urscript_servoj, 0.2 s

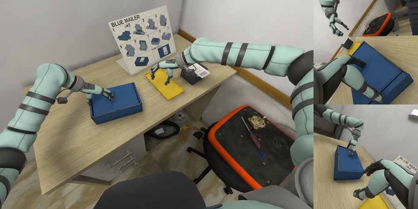R joints 81 65 -80 94 134 -39 -17, 545 -127 168, -8 28 -96, 56 81 19, 53, tips 13 7 104, 18 72 105, 3 73 105. L joints 48 33 -20 83 105 -103 -19, 539 156 86, 1 2 -100, -13 99 2, 81, tips 14 10 103, 18 -88 104, 4 -89 105. Torso joints 221. Base. Head -12 47. Camera 147 -17 573, 55 -14 -82, -20 -98 3
servoj([1.4182, 1.1389, -1.3895, 1.6362, 2.3330, -0.6794, -0.3047]) # right
rq_move(88) # right
set_thumb([0.013, 0.007, 0.104]) # right
set_index([0.018, 0.072, 0.105]) # right
set_middle([0.003, 0.073, 0.105]) # right
servoj([0.8347, 0.5818, -0.3568, 1.4421, 1.8310, -1.8002, -0.3366]) # left
rq_move(0) # left
set_thumb([0.014, 0.010, 0.103]) # left
set_index([0.018, -0.088, 0.104]) # left
set_middle([0.004, -0.089, 0.105]) # left
set_torso([0.221])
set_base([0.000, 0.000, 0.0000])
set_head([-0.2088, 0.8193])

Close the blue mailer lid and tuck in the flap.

servoj([1.0695, 1.1907, -1.0135, 1.5098, 2.5989, -0.8181, -0.6824]) # right
servoj([0.8425, 0.5801, -0.3675, 1.4314, 1.8252, -1.8075, -0.3295]) # left
set_thumb([0.013, 0.011, 0.103]) # left
set_index([0.018, -0.089, 0.105]) # left
set_middle([0.003, -0.090, 0.106]) # left
set_torso([0.219])
set_base([0.000, 0.000, 0.0001])
